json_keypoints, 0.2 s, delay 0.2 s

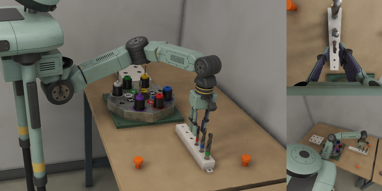R 641 -388 101, -1 0 -100, -98 19 1, 28. Base. Camera -100 -1281 787, 44 78 -44, 88 -46 5
{"arm": {"points": [641.8, -387.9, 220.6, 664.0, -392.2, 100.4, 617.1, -383.2, 100.9]}, "base": [0.0, 0.0, 0.000]}

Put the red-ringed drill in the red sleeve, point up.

{"arm": {"points": [641.2, -388.0, 197.1, 649.9, -389.8, 77.0, 630.3, -386.0, 77.2]}}
